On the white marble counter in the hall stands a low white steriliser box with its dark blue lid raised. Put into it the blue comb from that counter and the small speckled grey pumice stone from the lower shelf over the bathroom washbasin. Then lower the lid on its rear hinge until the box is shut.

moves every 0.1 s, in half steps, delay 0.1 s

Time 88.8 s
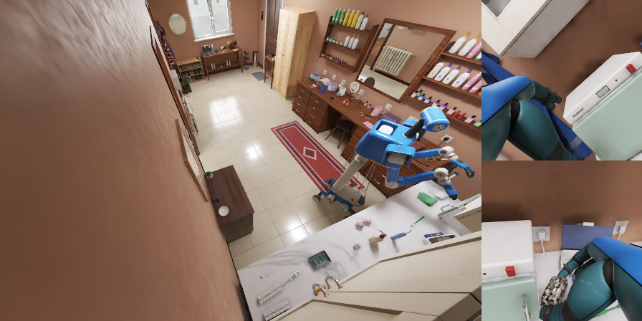C551 R905824402560579488481500402030t515515625i515575625m506545563e837854458 L954819449522584450466555576096t515512623i521394624m504394625e915856542

hold
hold
hold
hold
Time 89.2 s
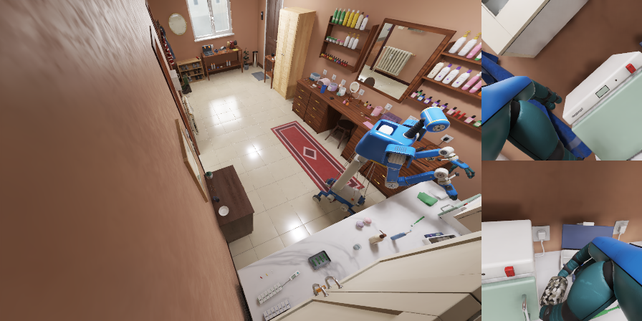C551 R905825401560579488481500402030t515515625i515575625m506545563e837854458 L954820448522584450466554577096t515512623i521394624m504394625e915856542

R472518465500518500500e462500452
R450536422501536502500e427498413
R432548395501548502500e407488389
R435546396501548502500e431486420
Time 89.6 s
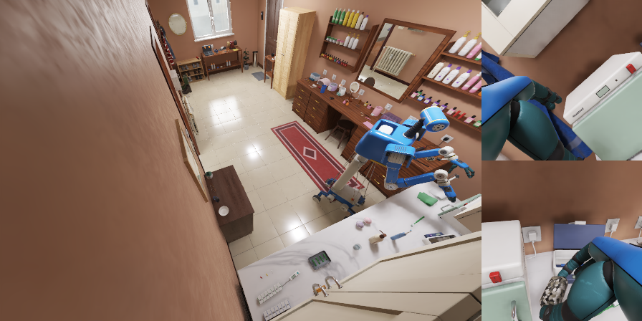C551 R899829392557580480466500406030t515515625i515575625m506545563e827853446 L954820449522584450466555576096t515512623i521394624m504394625e915856542

R438546399501548502500e462488454
R447546403501548502500e489492477
R456548403501544502500e499490479
R461550399501540502500e514488482
